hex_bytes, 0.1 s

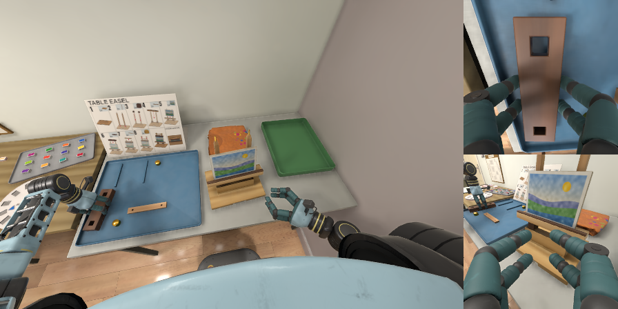R 142 530 199, -78 21 59, 61 0 80, 22, tips 19 -19 131, 19 19 131, -19 19 131, -19 -19 131. L -566 670 206, 0 100 0, 100 0 4, 41, tips 19 28 130, 19 -30 131, -19 -30 131, -19 28 131. Base. Camera 697, 0 81 59, 100 0 0

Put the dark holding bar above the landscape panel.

800800800800800800CD48008008008008008008008008008008008007FB8007A27FE7FF7F2C2B800800800800800800800800800800800800800800800
